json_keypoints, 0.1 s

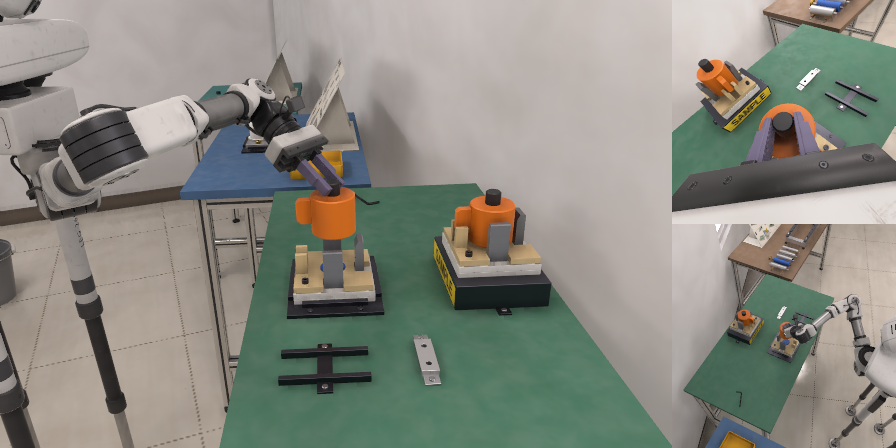R 744 11 213, 68 -42 -60, -52 -85 0, 27. Base. Camera 865 -930 559, -11 91 -41, 99 10 -4
{"arm": {"points": [662.2, 60.6, 286.0, 756.0, 30.8, 213.5, 731.1, -9.6, 213.5]}, "base": [0.0, 0.0, 0.000]}

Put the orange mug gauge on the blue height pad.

{"arm": {"points": [659.4, 64.9, 278.1, 745.4, 22.0, 205.4, 734.5, 5.1, 205.4]}, "base": [-0.1, -0.1, 0.000]}
